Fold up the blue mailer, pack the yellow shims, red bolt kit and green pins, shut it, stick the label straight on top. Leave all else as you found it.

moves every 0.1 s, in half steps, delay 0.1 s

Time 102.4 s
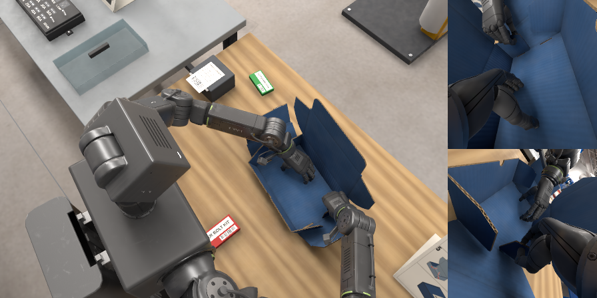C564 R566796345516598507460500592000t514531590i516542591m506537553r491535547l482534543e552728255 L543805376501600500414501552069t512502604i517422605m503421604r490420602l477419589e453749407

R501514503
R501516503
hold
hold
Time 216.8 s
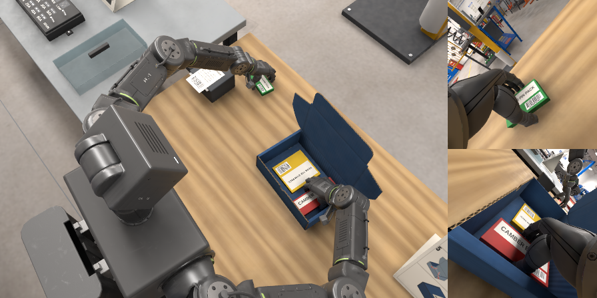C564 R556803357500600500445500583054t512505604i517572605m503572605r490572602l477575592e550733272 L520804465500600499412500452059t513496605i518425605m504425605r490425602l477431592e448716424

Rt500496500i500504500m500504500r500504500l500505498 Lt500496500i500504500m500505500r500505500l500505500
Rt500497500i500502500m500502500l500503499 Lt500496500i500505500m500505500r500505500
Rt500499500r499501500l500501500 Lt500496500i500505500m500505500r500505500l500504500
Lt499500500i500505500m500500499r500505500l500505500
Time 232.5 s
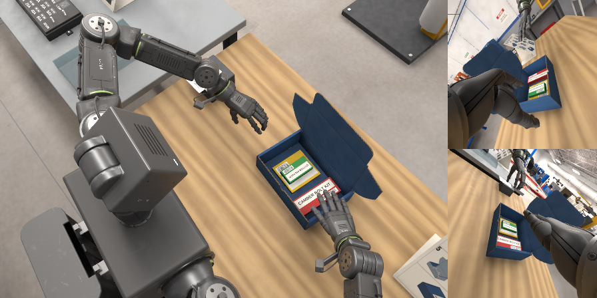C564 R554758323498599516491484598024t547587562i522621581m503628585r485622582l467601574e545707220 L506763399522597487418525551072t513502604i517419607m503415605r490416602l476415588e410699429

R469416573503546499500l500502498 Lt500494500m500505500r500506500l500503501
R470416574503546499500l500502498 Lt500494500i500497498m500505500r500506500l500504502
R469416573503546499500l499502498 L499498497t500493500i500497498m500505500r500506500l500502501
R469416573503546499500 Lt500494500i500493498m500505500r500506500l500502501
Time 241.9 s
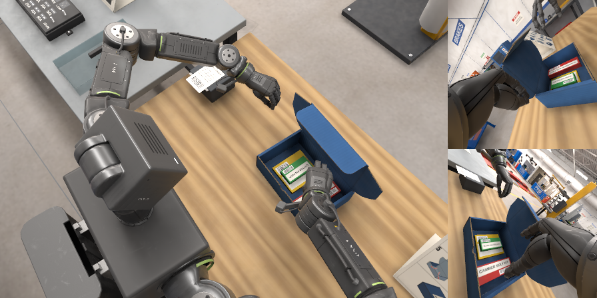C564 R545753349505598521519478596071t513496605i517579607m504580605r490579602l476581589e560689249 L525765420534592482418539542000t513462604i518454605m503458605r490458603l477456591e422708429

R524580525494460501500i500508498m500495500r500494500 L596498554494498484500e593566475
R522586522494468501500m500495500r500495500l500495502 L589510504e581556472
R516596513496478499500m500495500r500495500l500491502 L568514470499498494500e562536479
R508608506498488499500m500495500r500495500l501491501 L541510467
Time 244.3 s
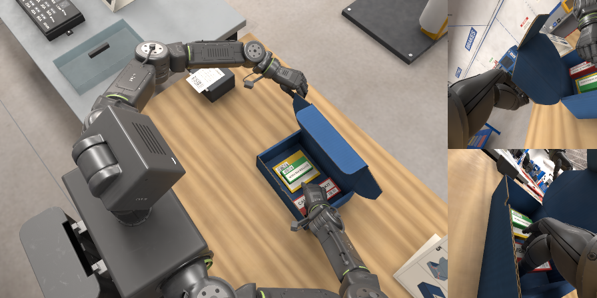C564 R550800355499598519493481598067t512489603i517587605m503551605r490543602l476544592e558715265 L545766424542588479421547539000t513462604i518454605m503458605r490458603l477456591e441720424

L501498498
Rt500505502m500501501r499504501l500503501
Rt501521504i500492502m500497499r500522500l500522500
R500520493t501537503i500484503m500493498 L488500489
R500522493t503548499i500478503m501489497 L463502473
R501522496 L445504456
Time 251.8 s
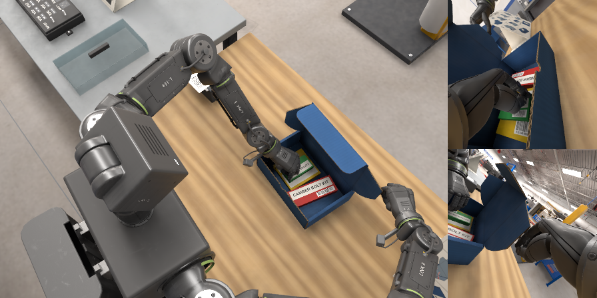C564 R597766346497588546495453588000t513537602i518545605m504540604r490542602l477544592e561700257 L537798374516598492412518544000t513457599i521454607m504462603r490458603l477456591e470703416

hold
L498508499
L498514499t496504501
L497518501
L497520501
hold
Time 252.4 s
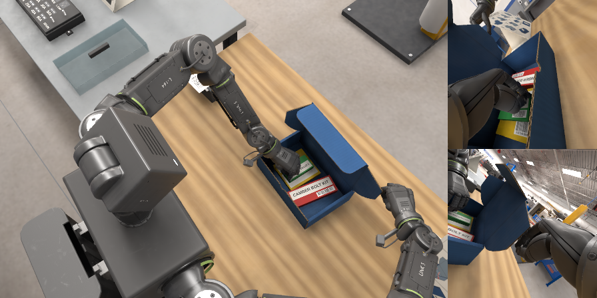C564 R597766346497588547495453588000t513537602i518545605m504540604r490542602l477544592e561700257 L537798374516598492412518544000t513457599i521454607m504462603r490458603l477456591e470704416

hold
hold
R473504490501502498500t499501500 L496522499
R447506479 L496524499t495504501
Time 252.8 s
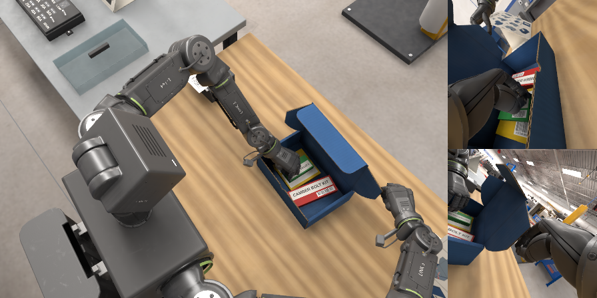C564 R597766346497588547495453588000t513537602i518545605m504540604r490542602l477544592e561701257 L537798374517598492412519544000t513458599i521455606m504462603r490458603l477456591e469704417

R427508473
R422510477502502501500
R420508495
R421504515t501513495i499490497m500496499 Lt495504501
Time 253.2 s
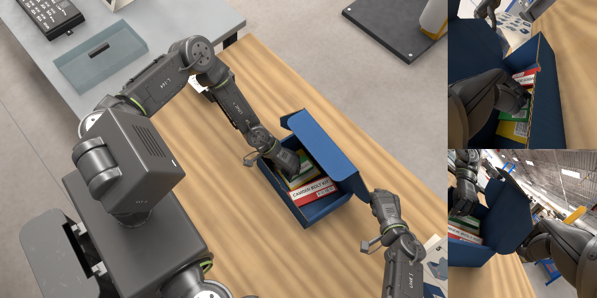C564 R586768342498588547496453588000t512538602i518545605m504541604r490542602l477544592e559701248 L538798373517598492412519544000t513458598i520455606m504462603r490458603l477456591e469705417

R426500535t504526486i498484492m501493496
R436494553t506532480i498481489m501491495 Lt495504501i501499500
R449490569
R465490575
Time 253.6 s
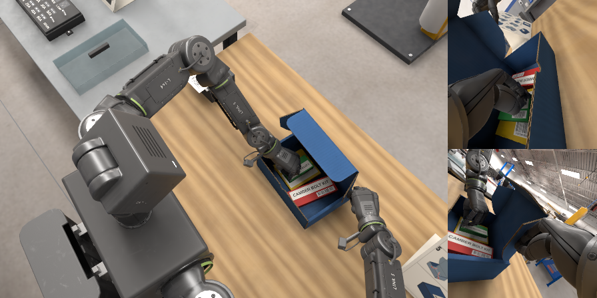C564 R574768346498588547496452588000t512541602i519542605m505540605r490542602l477544592e558702245 L538798373517598492412519544000t513458598i520455606m504462603r490458603l477456591e469705417

R478494558t506526482i498483491 Li500499500
hold
Rt505518488i499487494m502494497
Rt503511493i499491496m501496498
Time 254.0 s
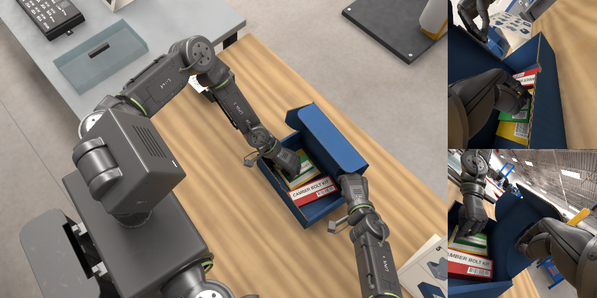C564 R570767355498588548496452588000t511545600i518542604m502540604r490542602l477544592e560704251 L538798373517598492412519544000t513458598i521455606m504462603r490458603l477456591e469705417

Rt502503498i501495499m501498499
Rt500494501i502500501m499500500
Rt500493501i501501501
R498502489497498501500t499494500m500501500
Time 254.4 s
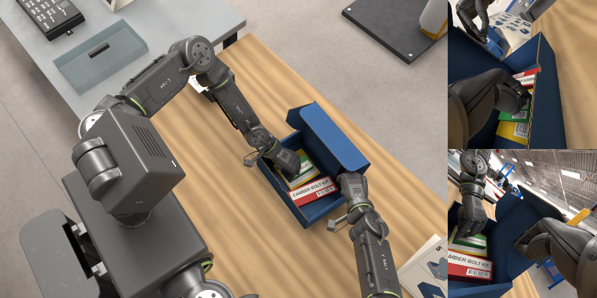C564 R569767355498588548496452588000t512543601i519543606m503540605r490542602l477544592e560704252 L538798373517598492412519544000t513458598i521455606m504462603r490458603l477456591e469705417

R493504452496498499500
R479510426488500499500
R456522432477500499500
R433534467467502500500
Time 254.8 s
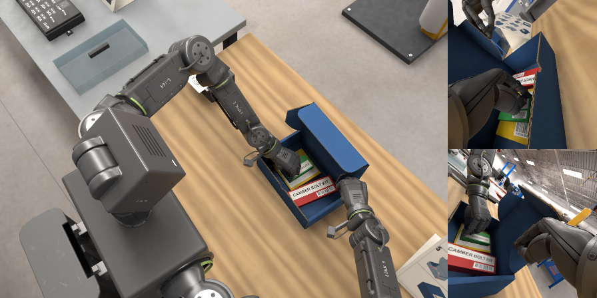C564 R568767349498589546496454589000t512540600i519544606m503539604r490542602l477544592e559702247 L538798373517598491412519544000t513458598i521455606m504462603r490458603l477456591e469705417

R417544520464506500500t498497501 Li499500500
R414554558465508498500
R416562576469510499500
R429576571477508499500
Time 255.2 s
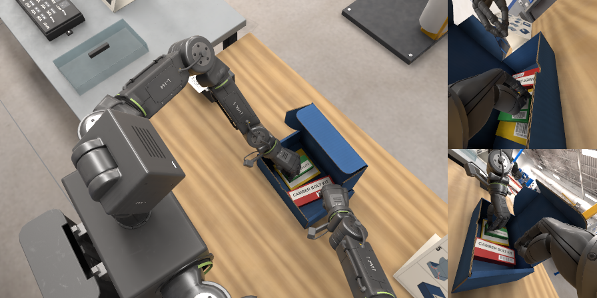C564 R556774348499596529498471596000t512540600i519544606m503539604r490542602l477544592e560697253 L538798373517598492412519544000t513458598i520455606m504462603r490458603l477456591e469705417

R451598552486508500500m500501501 Li500501500
R472604532
R486586514
R494562506t498497501
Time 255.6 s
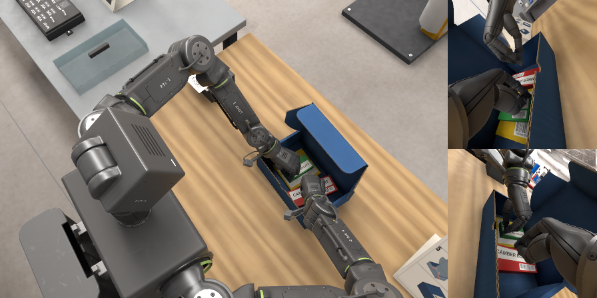C564 R546790358500598518503482598000t512539600i519544606m503539604r490542602l477544592e560707268 L538798373517598491412519544000t513458598i520455606m504462603r490458603l477456591e469705417

R499544502i501500500
R500534500
Rt498497501
hold
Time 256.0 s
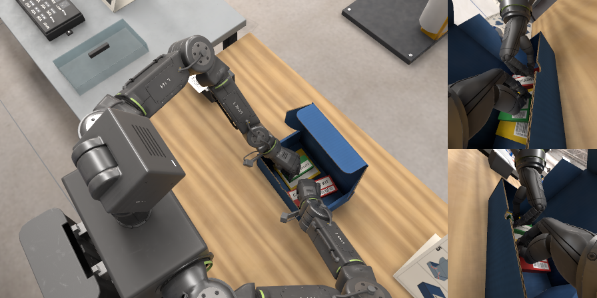C564 R546799358501598518503482598000t513539600i520544606m503539604r490542602l477544592e558716269 L538798373517598491412519544000t513458598i520455606m504462603r490458603l477456591e469705417

Ri499500500
hold
hold
R508504496500494500500
R514504493500486500500
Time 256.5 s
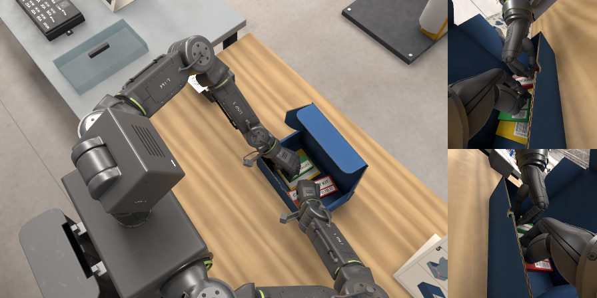C564 R546799358501598518503482598000t513539600i520544606m503538604r490542602l477544592e558717269 L538798373517598491412519544000t513458598i520455606m504462603r490458603l477456591e469705417

R519504489500482500500
R521504487500480500500m500502501
R521504487500478500500
R518504488498480499500 Li499502500
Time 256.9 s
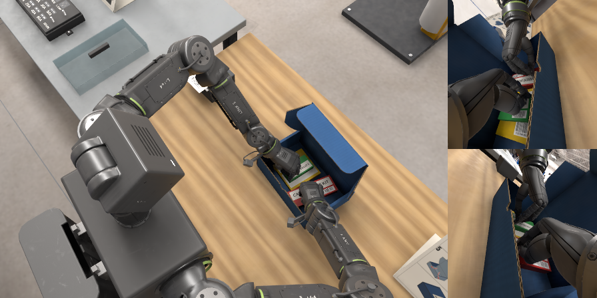C564 R548799357499598519493481598000t513539600i520544606m503538604r490542602l477544592e559714269 L538798373517598491412519544000t513458598i521455606m504462603r490458603l477456591e469705417

R514504490497486501500
hold
R507496497 Lt495504501
R504486498 Lt495504501
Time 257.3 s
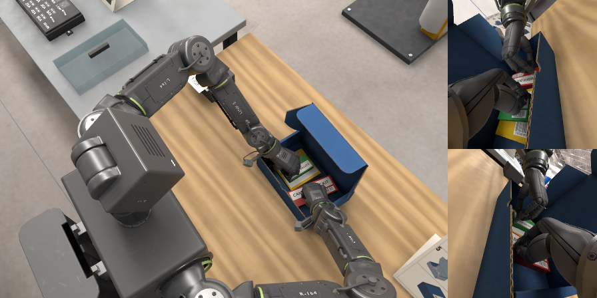C564 R550799355497598518485482597000t513539600i520545606m503539604r490542602l477544592e560710271 L537798373517598491412519544000t513459598i520455606m504462603r490458603l477456591e469705417

R503470499 L494524501m499497502
R500460500 Lt495504501
R500468500
Li500501500
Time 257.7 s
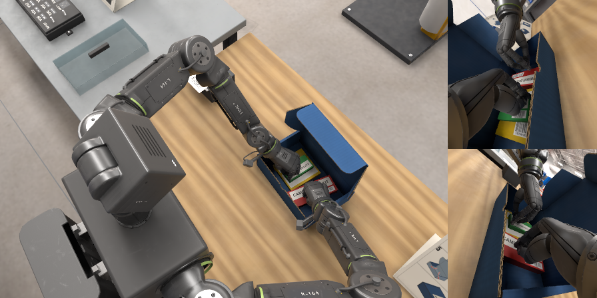C564 R550794355498598518485482597000t513539600i520544606m503539604r490542602l477544592e560706271 L538798373517598492412519544000t512459598i520456606m503463603r490458603l477456591e469705417

Li500501500
Li500501500
hold
Li500501500
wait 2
R502502501i500499499
Lm500497502
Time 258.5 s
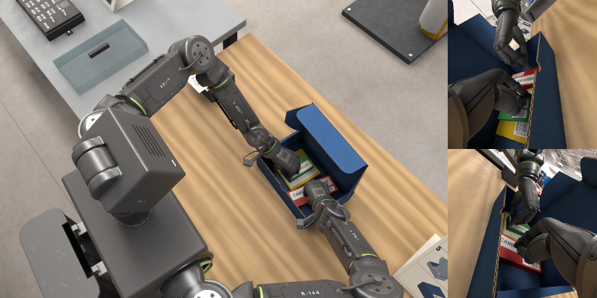C564 R550793355497598517485482597000t513539600i520544606m503539604r490542602l477544592e561704271 L537798374517598492412519544000t512459598i521455606m503463603r490458603l477456591e469705417

R502502501 Li499501500
Rt498498501
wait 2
Rt498494502i500505501m500505502r499504501l499503501 L496486507t495507502i500499500m499494502r499497500l499497501
Rt497479504i502518503m499518504r499516503l497513502 L495446511502502504500t495520504i501489502m499482504r499486501l498487503
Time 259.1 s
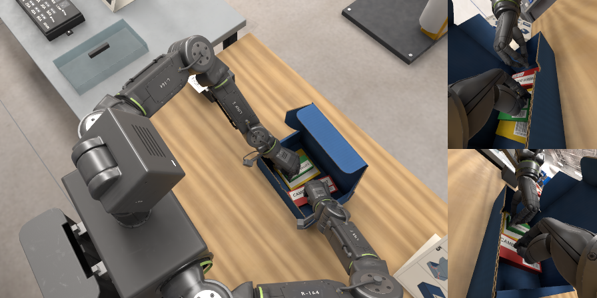C564 R550793355497598517485482597000t512539600i520543606m503539604r490542602l477544592e561704271 L537798374517598492412519544000t512459598i520455606m504463603r490458603l477456591e469705417

Rt497465503i502533502m499535503r499532501l498528500 L497408515502502504500t495534504i501476502m499469504r499472501l498477502
Rt499463501i500535500m500533500r500532499l500531498 L491388518t495536502i501474501m500471502r500471499l501477500
Ri500525498m501522498r501522498l502520497 L470402535499500497500t499524500i499480499m501483499l503482498
R496498499501498498500t501487499i498513498m501512497r501511498l501512496 L449422559495498489500i498489498m501489498l502488498
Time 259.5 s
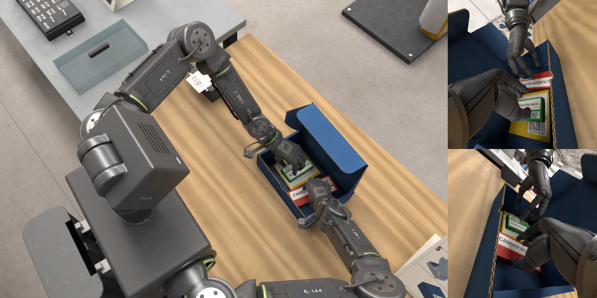C564 R551794355497598517485483597046t510509604i521569609m503568608r489569604l474568593e561704271 L537787376515599492412517545039t508487602i521436609m502436607r489434604l475436594e468692418

R498500503499496497500t501496500i498508498r501505499l502506498 L436440578493496486500t502502501i498491498l501493498
R498500506497494498500m500504499l501503499 L430448588489496483500t503499501i499492498
R498500506495492497500t501500501i499503499 L430450588491496482500i499494498m500499500
R499498504493492496500i500502499l500501500 L433454583492498483500t502500501i499495498
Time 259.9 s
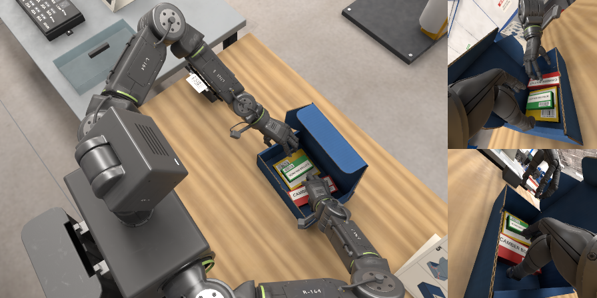C564 R551794356498599517483483597070t511497604i518580607m503580605r490580602l476581589e561704272 L528775387522597489413524543058t509497603i519427608m503426605r489426602l477426592e448689427

R499498504493492496500t502501501i500502498 L451466559496498488500i500496498
R499498504493492496500 L472482532t501500501i500496498
R499498504495490497500t501501500 Li500496498
R502498504496490495500i500501499 Lt501499501i500496498
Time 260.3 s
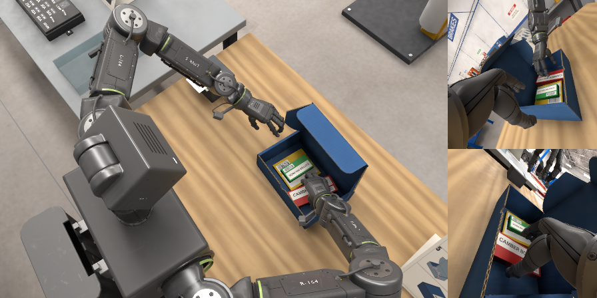C564 R550793357499599513478487597070t512497604i518580606m503581605r490581602l476581590e561700277 L520768399530595487415533541058t511497604i518426608m503426605r489426602l477425592e427695431

R502496504496492495500 Lt502499501i500497498
R501498503493492496500
R498496503493492496500
R498498503493490496500 Li500501498
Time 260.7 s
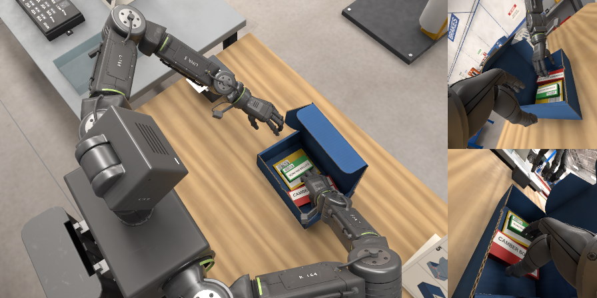C564 R551793358501599510472490596070t513498604i518581605m503581605r490581602l476581590e560697281 L520769399530595487415533541058t512496605i518425607m503426605r489426602l477425592e427695431

R499498504494490494500
R499498504494492494500
R499498504495492497500
R498498503495492497500
